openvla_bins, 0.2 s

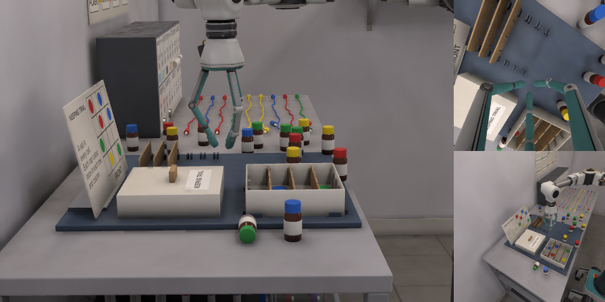R -5 -19 1349, 2 97 24, 100 -2 -3, 23, tips 0 -18 200, 16 9 199, -16 9 199. Base. Camera 403, -2 -97 -25

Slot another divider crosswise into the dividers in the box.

100 122 152 129 128 127 34 128 128 128 128 128 128 128 128 128 128 128 128
